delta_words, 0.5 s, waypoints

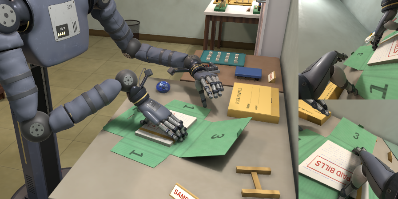R 50 633 1011, 14 98 17, 85 -3 -53, 96, tips 15 -36 106, 22 130 107, 4 131 108, -13 131 104, -30 124 85. L 218 577 1135, 21 71 -67, -10 70 70, 96, tips 10 15 122, 21 -106 124, 4 -106 125, -12 -107 122, -28 -102 104. Base. Camera 1392, 0 45 89, 100 0 0

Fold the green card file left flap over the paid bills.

R left 2 down 13 tipaway 1 tipleft 1t498503501i500499500m498485508r500500501l500501499 L left 1 up 3 near 3 tipaway 0 close 4t511494503i500500500m500499500r500499499l499498498 B500500500
